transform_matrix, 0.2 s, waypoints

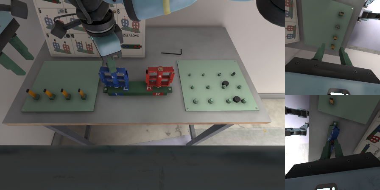R 469 95 131, -2 1 -100, 89 46 -1, 14. L 448 324 165, 0 1 -100, -100 0 0, 45. Base. Head 0 60. Camera 189 0 444, 50 0 -87, 0 -100 0
right matrix: -0.465 0.885 -0.016 0.469 0.885 0.465 0.005 0.095 0.012 -0.011 -1.000 0.131; gripper: 0.014
left matrix: 0.003 -1.000 -0.003 0.448 -1.000 -0.003 0.014 0.324 -0.014 0.002 -1.000 0.165; gripper: 0.045
base: 0.000 0.000 0.000
head: 0.001 1.049

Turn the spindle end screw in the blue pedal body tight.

right matrix: -0.831 0.557 -0.012 0.469 0.557 0.831 0.002 0.095 0.011 -0.006 -1.000 0.132
left matrix: 0.003 -1.000 -0.002 0.448 -1.000 -0.003 0.014 0.324 -0.014 0.002 -1.000 0.165
head: 0.003 1.048
